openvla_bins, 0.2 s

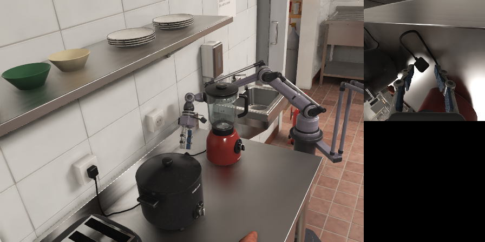R 19 121 1603, -9 99 -10, 49 13 86, 50. Camera 1820, -9 -88 -47

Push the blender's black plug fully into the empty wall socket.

127 128 125 140 151 121 120
